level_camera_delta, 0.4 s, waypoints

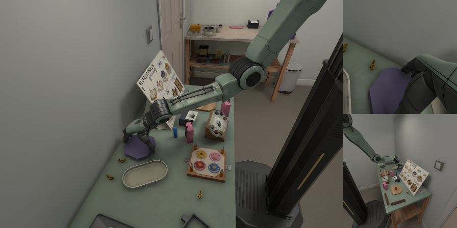R -174 654 592, -1 100 1, -88 -1 47, 115, tips 20 -21 143, 27 130 147, 5 130 148, -16 130 143. Base. Camera 677, -2 62 78, 100 4 0

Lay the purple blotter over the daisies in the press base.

R521438488499498505500t499505501i500493503m500498500r500498501 B500500500
